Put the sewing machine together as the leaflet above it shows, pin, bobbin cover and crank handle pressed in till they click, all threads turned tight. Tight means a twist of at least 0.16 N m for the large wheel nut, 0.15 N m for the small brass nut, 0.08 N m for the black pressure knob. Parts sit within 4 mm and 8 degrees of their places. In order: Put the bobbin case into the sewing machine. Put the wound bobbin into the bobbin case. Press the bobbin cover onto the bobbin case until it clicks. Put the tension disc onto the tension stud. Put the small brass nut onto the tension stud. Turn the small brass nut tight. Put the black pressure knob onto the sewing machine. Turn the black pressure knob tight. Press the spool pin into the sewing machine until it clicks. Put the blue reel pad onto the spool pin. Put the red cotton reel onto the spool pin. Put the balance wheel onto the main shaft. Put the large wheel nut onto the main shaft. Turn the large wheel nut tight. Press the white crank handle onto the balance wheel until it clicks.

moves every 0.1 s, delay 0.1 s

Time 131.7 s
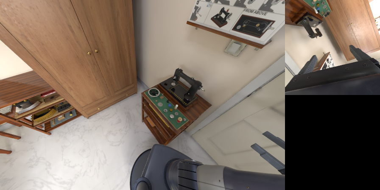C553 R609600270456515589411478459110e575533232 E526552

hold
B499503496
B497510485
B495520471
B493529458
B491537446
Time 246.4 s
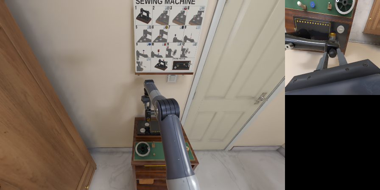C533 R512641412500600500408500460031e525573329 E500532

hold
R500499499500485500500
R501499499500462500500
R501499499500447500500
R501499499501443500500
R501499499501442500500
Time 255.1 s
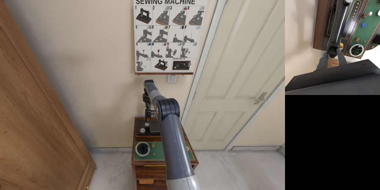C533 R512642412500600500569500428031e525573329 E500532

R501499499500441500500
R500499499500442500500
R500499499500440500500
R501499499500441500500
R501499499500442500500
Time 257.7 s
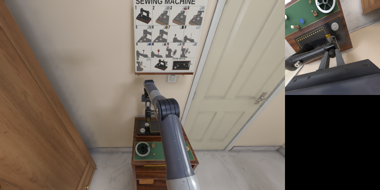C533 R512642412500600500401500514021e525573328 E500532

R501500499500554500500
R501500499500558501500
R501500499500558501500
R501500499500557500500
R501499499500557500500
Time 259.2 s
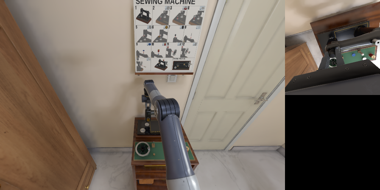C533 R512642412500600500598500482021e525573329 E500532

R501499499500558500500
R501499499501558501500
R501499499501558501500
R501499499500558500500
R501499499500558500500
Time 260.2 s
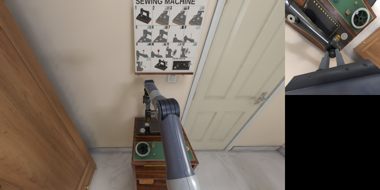C533 R512642412500600500442500418021e524573328 E500532

hold
R501499499500501500511
hold
hold
hold
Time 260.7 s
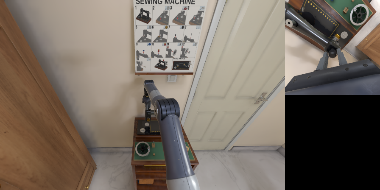C533 R512642412500600500440500420032e525573329 E500532

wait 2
R500487498
R500477496500497500486
R501481488502487500500
R501493480504476500500
R501499473505469500500
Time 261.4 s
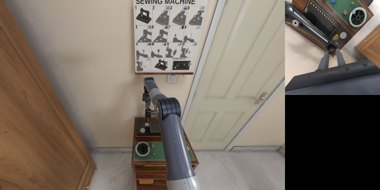C533 R512636409500600502452502413018e525565322 E500532

R501501470506466500500
R501502469506465499500
R502503470506465497500
R503508471506465497500
R503512471506465496500
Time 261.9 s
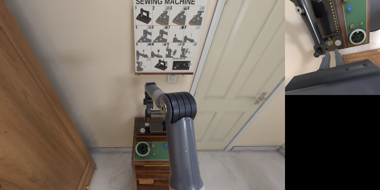C533 R512637394498599513514513402018e527550305 E500532

R505517472507465495500
R506521475508466495500
R508527477508466494500
R509532478508466493500
R510537478508466491500
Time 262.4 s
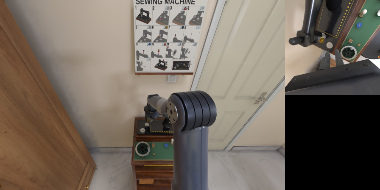C533 R515649380496597525572520434018e529545296 E500532

R510539478509467490500
R510540479509467490500
R510537480509468489500
R509531484508471489500
R507523488507475490500
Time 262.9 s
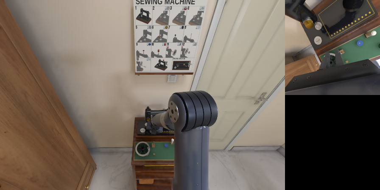C533 R520670369495593537599509491018e530547299 E500532

R505520491505483493500
R504521492503491496500
R503521494
R502518496
R502510498
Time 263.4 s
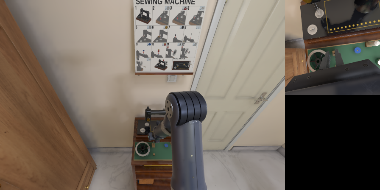C533 R522682365495591542599500513018e529551307 E500532

hold
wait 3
R500499500
hold
R500500501
hold
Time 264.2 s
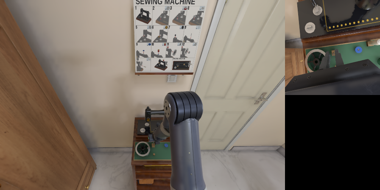C533 R522684365495591542599500513018e529552308 E500532

hold
R500499499
hold
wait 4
R501506498
R501513497
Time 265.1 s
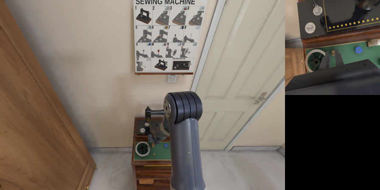C533 R522685365495591542599500513018e529553309 E500532

R501516498
R500514499
R500511499
R500508500
R501505500
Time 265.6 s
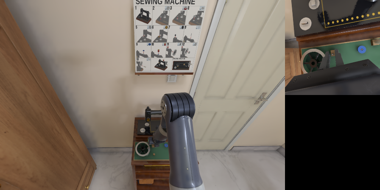C533 R522692364495591542599500513018e528557315 E500532

hold
hold
R500499499500500500482
hold
hold
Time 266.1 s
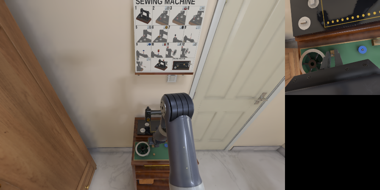C533 R522692364495591542599500513006e528558315 E500532

R501500499
hold
hold
R501486499
R501471500
R504460505500501500500
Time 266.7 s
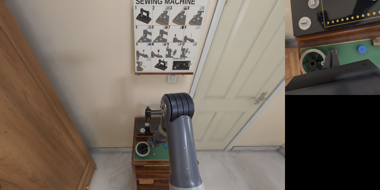C533 R522688364495591542599500513003e529554310 E500532

R509454511500503500500
R515451519500504500500
R519452525500505500500
R521451528500506500500
R521451529500505500500
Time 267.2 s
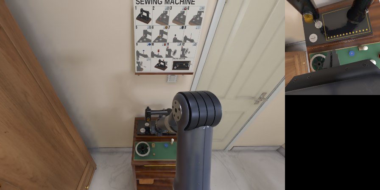C533 R529664374497591542600500506003e534544294 E500532

R520453528500505500500
R520452529500505500500
R519456531500504500500
R519459535500504500500
R517466537500504499500
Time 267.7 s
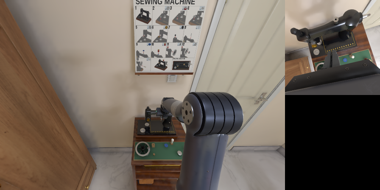C533 R539638390501591542600501498003e537543293 E500532

R515473537501503499500
R513479536501502500500
R510485531
R507490526501501500500
R506493520
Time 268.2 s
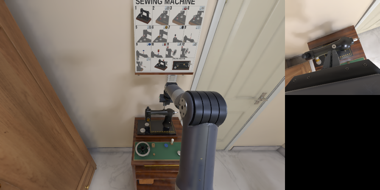C533 R546626409503591542600500493003e539549304 E500532

R503496510
hold
R500499499
hold
hold
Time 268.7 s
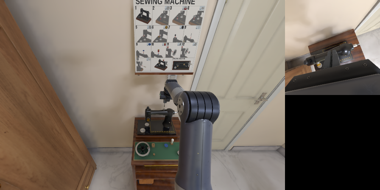C533 R548625413503591542600500493003e540551306 E500532

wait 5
R500501499
R500503499
R501504498
R501504498
R501504498
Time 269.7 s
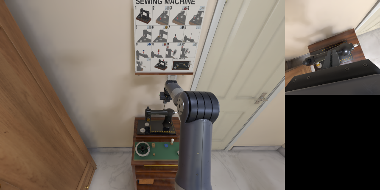C533 R548627413503591542600500493004e540551306 E500532

R500504499
R500504499
R500504499
R501504499
R501504499
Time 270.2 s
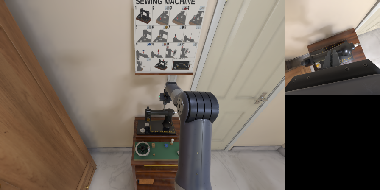C533 R548630413503591542600500493004e540551307 E500532

R500504499
R500505499
R500505499
R501505499
hold
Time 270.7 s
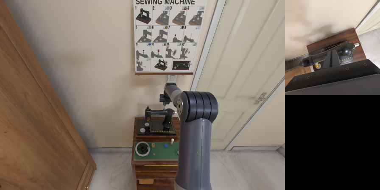C533 R548632413503590542600500493004e540551307 E500532

hold
R500504500
R500506500
R500507500
R501509500
R501510500
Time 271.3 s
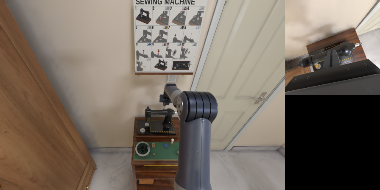C533 R548632413503590543600500493004e540552308 E500532

R501509500
R500508500
hold
hold
R501505500
R501502500
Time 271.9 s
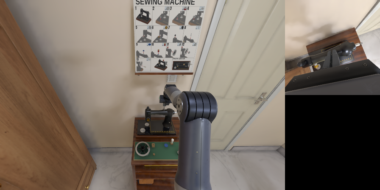C533 R548633413503590543600500493004e540552308 E500532

R501499500
R500497500
R500496499
hold
hold
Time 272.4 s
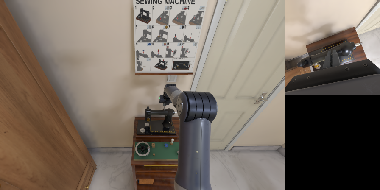C533 R548633412503591542600500493004e540552308 E500532

R501497499
R501499499501500500516
hold
hold
R500500499
hold
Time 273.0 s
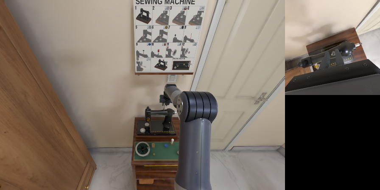C533 R548633413503590542600500493020e540552308 E500532

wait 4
R500500498
hold
hold
hold
R500495485
R499492471500500500520
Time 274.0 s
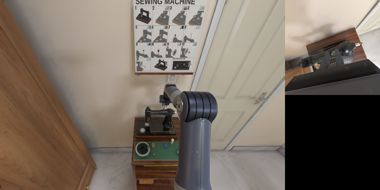C533 R547633412503591542600500493020e539550306 E500532

R498494458
R498504452
R499519452
R501534457500501500500
R502545465
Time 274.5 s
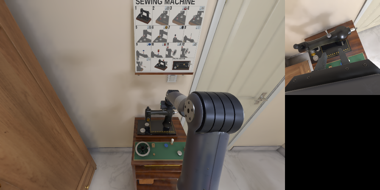C533 R546637389503590543600500493040e539542290 E500532

R503551472499501500500
R504553477499502500500
R504554478
R504554478500501500500
R504553479500501500500
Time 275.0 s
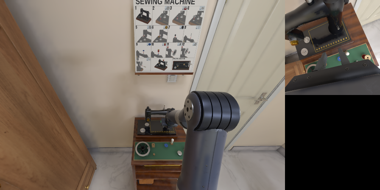C533 R548665375504591542600500490040e540546299 E500532

R504551480500501500500
R504546481500501500500
R503539485500501500500
R502534488
R501527493500501500500
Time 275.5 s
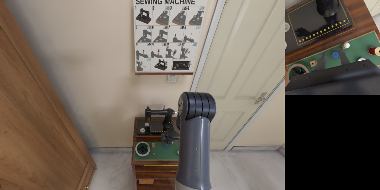C533 R549691366505591542599500488040e543558316 E500532

R501521495
R501511498
hold
hold
hold
hold
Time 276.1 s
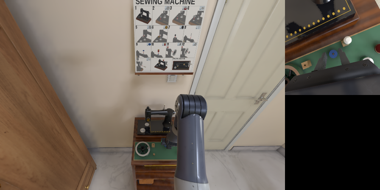C533 R550698364506591542599500487040e544562320 E500532

hold
hold
R500500500
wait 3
R500505499
R500510499
R500511500
R500509500
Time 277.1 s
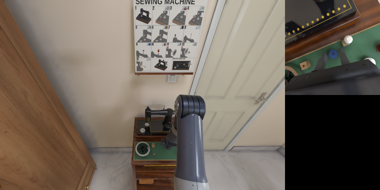C533 R549701364506591542599500488040e544565323 E500532

hold
R500501499
hold
R500500499500500500484
hold
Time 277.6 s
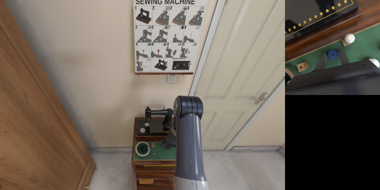C533 R549703364506591542599500488039e544566324 E500532

hold
hold
hold
R500499500500500500493
R500499500500500500504
hold
R501500499
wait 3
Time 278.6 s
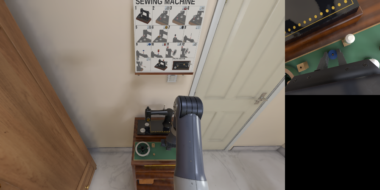C533 R549703364506591542599500488029e544566324 E500532

R500487500
R500473501
R500462506
R499456512500499500500
R499451517
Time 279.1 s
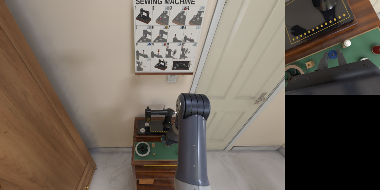C533 R549688367505591542599500488029e542555313 E500532

R499450520500499500500
R499449521
R498449521
R499449521500499500500
R499448522
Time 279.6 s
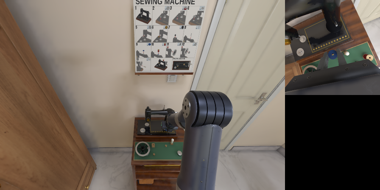C533 R549661379505591542599500490029e540545297 E500532

R499448522500499500500
R499449523
R499452527500499500500
R499457531
R499465534
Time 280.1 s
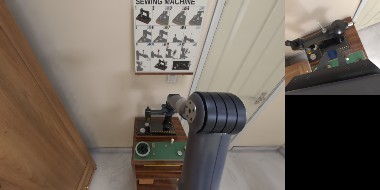C533 R548634393504591542600500491029e539543293 E500532

R499472534500499500500
R499479533
R499485530
R500491525
R500494519501499500500
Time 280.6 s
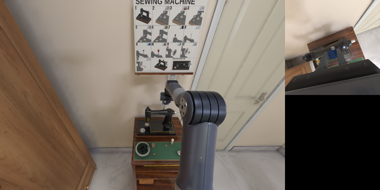C533 R548624410504591541600500492029e539549304 E500532

R500496510
hold
hold
hold
hold
hold
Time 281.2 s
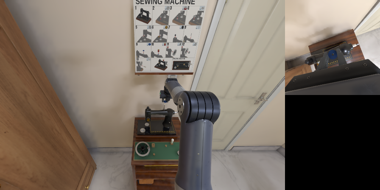C533 R548623413503591542600500493029e539550306 E500532

hold
R501499498
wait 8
R500505499
R500510500501500500500
R500510500
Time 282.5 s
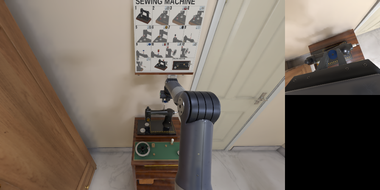C533 R548625413503591542600500493029e539550306 E500532

R500508499
R501507499
R501507499
R501512499
R500518499
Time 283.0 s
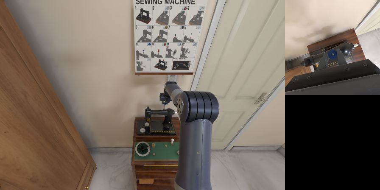C533 R548630413503590543600500493029e540551307 E500532

R500522499
R500523499
R500519499
R500514499
R501507499
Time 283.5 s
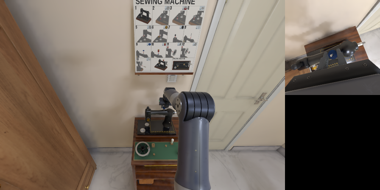C533 R548641413503590542600500493029e540554310 E500532

hold
hold
hold
R500499499500500500511
hold
hold
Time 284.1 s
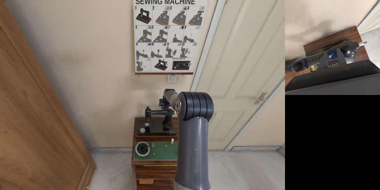C533 R548642413503591542600500493034e540554311 E500532

hold
hold
hold
R500496487
R499493474500500500503
R498494462
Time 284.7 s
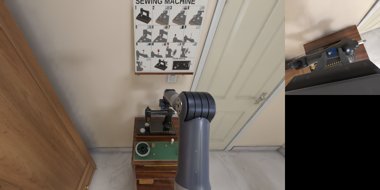C533 R547641408503590542600500493040e539551306 E500532

R499500455500501500500
R505510453500502500500
R513520454500503500500
R522527461500505501500
R529531466499507501500
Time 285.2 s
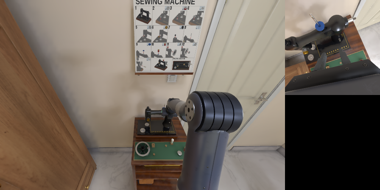C533 R552648384505590543599500488043e540543293 E500532

R533533470499509500500
R534534472500509500500
R534534473500509500500
R535535473499510499500
R534534474499510499500
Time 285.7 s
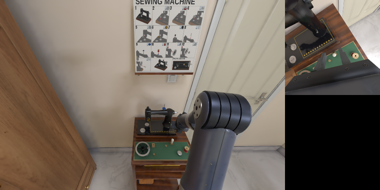C533 R570667369512591541596500471043e548546296 E500532

R533532474500510500500
R531530475500509500500
R528528478500508500500
R523526482500507500500
R518523486500506500500
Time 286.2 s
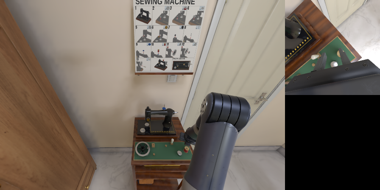C533 R585683357518591538590500456043e559552304 E500532

R512521490
R507518494500502499500
R503510497
R501503499
hold
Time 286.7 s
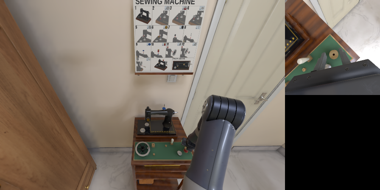C533 R588691354520591537588500453043e563557308 E500532

hold
hold
R500506499
R500513498
R500517498
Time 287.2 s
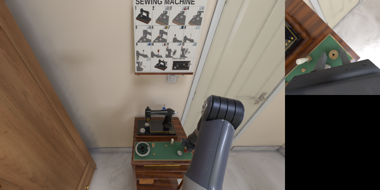C533 R588694354520591537588500453043e564559310 E500532

R500515499
R500512500500500501500
R500509500
hold
R500501499
